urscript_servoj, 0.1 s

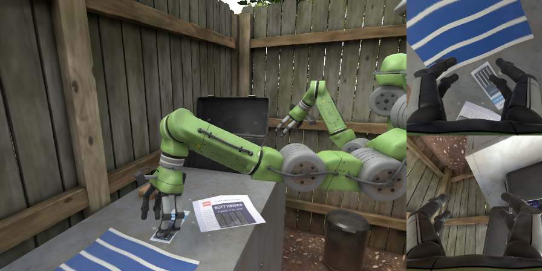R joints 25 -27 84 91 119 150 24, 464 -371 156, 52 -23 -82, 36 93 -4, 99, tips 18 -58 147, 18 58 147, -18 58 147, -18 -58 146. L joints 21 37 45 33 125 127 -95, 651 455 70, 16 24 -96, 89 -45 4, 71, tips 18 47 147, 18 -40 147, -18 -40 147, -18 39 147. Torso joints 627. Camera 292 887 427, 45 -86 -23, -89 -45 -3
servoj([0.4341, -0.4669, 1.4638, 1.5952, 2.0765, 2.6138, 0.4248]) # right
rq_move(54) # right
set_thumb([0.018, -0.058, 0.147]) # right
set_index([0.018, 0.058, 0.147]) # right
set_middle([-0.018, 0.058, 0.147]) # right
set_ring([-0.018, -0.058, 0.146]) # right
servoj([0.3594, 0.6530, 0.7932, 0.5687, 2.1857, 2.2171, -1.6586]) # left
rq_move(111) # left
set_thumb([0.018, 0.047, 0.147]) # left
set_index([0.018, -0.040, 0.147]) # left
set_middle([-0.018, -0.040, 0.147]) # left
set_ring([-0.018, 0.039, 0.147]) # left
set_torso([0.627])

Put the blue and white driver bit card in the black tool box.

servoj([0.4343, -0.4674, 1.4646, 1.5948, 2.0761, 2.6144, 0.4242]) # right
servoj([0.3469, 0.7480, 0.7187, 0.5116, 2.1692, 2.2712, -1.5243]) # left
rq_move(134) # left
set_thumb([0.018, 0.038, 0.147]) # left
set_index([0.018, -0.036, 0.147]) # left
set_middle([-0.018, -0.036, 0.147]) # left
set_ring([-0.018, 0.036, 0.147]) # left
